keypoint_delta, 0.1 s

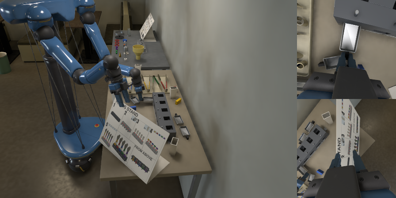R -103 670 895, 29 93 -23, -54 -3 -84, 40. L -24 934 1312, 19 98 2, 12 0 -99, 11. Base. Camera 992, 2 58 81, 100 -4 0

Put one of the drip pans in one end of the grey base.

R500500500500500500500500500 L500501501500500510503500489
